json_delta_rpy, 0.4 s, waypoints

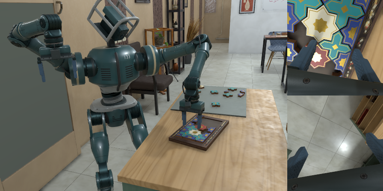R 413 -290 1153, 0 0 -100, 0 100 0, 110. L 448 282 846, 1 0 -100, -80 -59 -1, 67. Base. Camera 1427 -256 1384, -90 28 -32, 31 95 -5

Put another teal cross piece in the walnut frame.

{"right": {"position": {"x": 0.0, "y": -0.2, "z": 0.3}}, "left": {"position": {"x": -124.5, "y": 92.7, "z": 32.0}, "rotation": {"roll": 0.3, "pitch": -0.2, "yaw": 7.1}, "grip": 0.67}, "base": {"forward": -0.1, "left": 0.1, "turn_left": 0.0}}
